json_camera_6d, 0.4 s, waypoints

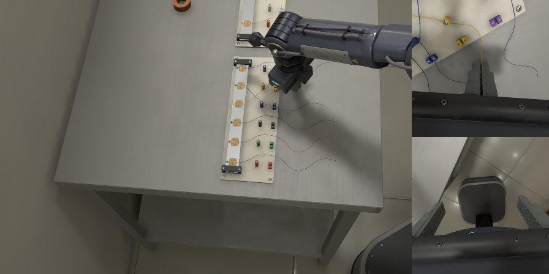R 470 -225 964, 12 41 90, 87 -48 11, 110. L 211 -123 1160, 24 35 91, 62 -77 13, 1. Camera 1898, -12 -41 -90
{"right": {"position": [0.470, -0.225, 0.964], "rotation": [-0.480, -0.773, 0.416, 0.869, -0.483, 0.107], "gripper": 0.110}, "left": {"position": [0.211, -0.123, 1.160], "rotation": [-0.744, -0.533, 0.403, 0.624, -0.771, 0.131], "gripper": 0.001}}

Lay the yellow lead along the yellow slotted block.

{"right": {"position": [0.470, -0.226, 0.964], "rotation": [-0.480, -0.773, 0.415, 0.869, -0.482, 0.107], "gripper": 0.110}, "left": {"position": [0.214, -0.118, 1.169], "rotation": [-0.744, -0.533, 0.403, 0.623, -0.771, 0.130], "gripper": 0.005}}
